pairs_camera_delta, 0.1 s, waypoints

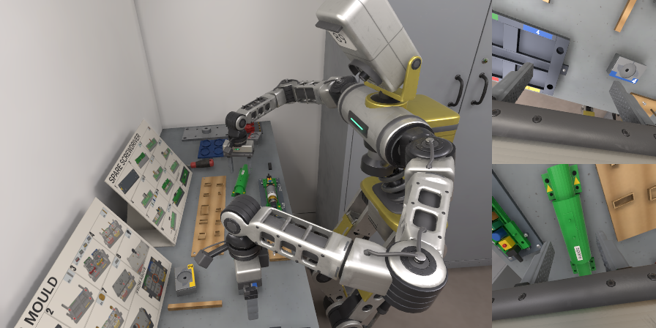R -21 24 1293, 7 85 52, -98 -3 18, 60. L 5 271 717, 7 85 52, -14 -51 85, 110. Base. Camera 758, -7 -85 -52

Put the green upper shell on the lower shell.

R: position x=+1 y=+7 z=+6 rotation rx=-0.2 ry=-0.4 rz=+0.0 | L: position x=+0 y=+0 z=+0 | base forward=+0 left=+0 turn_left=+0.0
